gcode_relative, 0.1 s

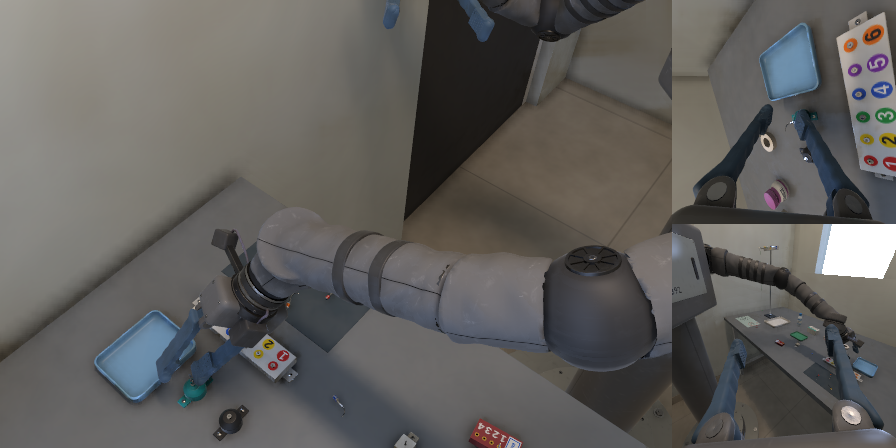R 394 -250 317, 5 100 -7, 97 -3 23, 124. L 791 78 55, 65 11 -75, -74 -13 -66, 36. Camera 653 503 831, -10 -63 -77, -99 16 -1

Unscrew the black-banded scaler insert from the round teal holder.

T2 G91 G1 X-2.0 Y-0.5 Z0.1 A-0.3 B0.1 C0.3 S36.0
